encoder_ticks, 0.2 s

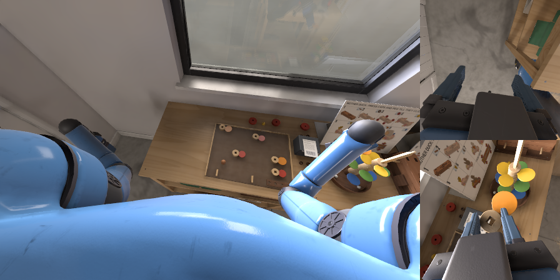R joints 34 17 123 -20 -101 19, 454 -561 1118, 29 -60 -75, -90 -44 0, 42. L joints 60 27 77 0 -104 -60, 341 659 917, 0 0 -100, 0 -100 0, 94. Torso joints 742. Base. Camera 95 10 1650, 47 7 -88, 15 -99 0
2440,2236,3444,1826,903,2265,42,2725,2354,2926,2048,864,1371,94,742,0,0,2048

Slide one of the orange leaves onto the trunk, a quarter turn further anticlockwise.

2514,2322,3382,1861,891,2223,33,2725,2354,2926,2048,864,1371,94,742,0,0,2048
